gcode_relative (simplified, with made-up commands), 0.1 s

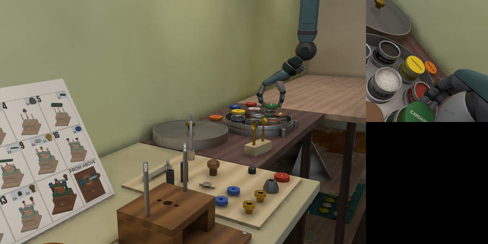R 514 60 941, 0 0 -100, 99 10 0, 45, tips 15 16 124, 25 77 125, 7 76 125. Base. Camera 160 1484 1250, 45 -86 -26, -89 -46 -1

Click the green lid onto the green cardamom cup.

G91 G1 X0.1 Y0.1 Z-0.6 A0.0 B0.0 C0.4 S30.4
